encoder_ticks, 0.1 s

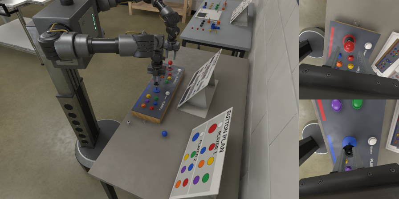R joints 90 -2 -113 83 -67 3 98, 501 -4 132, 0 0 -100, 98 -20 0, 19. L joints 99 24 -127 82 -58 13 -138, 591 260 156, 0 0 -100, 96 -30 0, 46. Torso joints 881. Base. Camera 540 -949 907, -7 71 -70, 100 8 -1
3076,2021,763,2998,1286,2078,3159,19,3175,2320,602,2979,1393,2193,474,46,881,0,0,2048

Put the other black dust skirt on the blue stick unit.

3070,2019,760,2990,1289,2076,3154,0,3175,2320,602,2978,1393,2193,474,46,881,0,0,2048
